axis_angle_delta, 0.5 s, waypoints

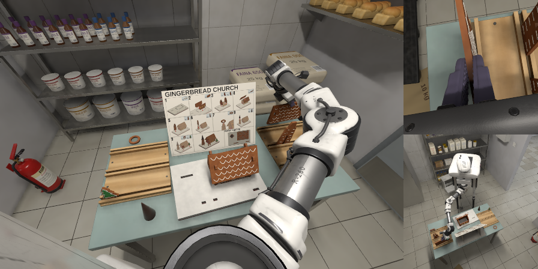R 988 -166 169, 36 -53 -77, -82 -57 1, 8. Base. Head 19 47. Camera 246 26 638, 64 22 -73, 32 -95 0

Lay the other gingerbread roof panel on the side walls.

position: -6.9 5.6 12.6; rotation: -0.01 0.23 0.97 34.4; gripper: 0.8
base: 0.0 0.0 0.0
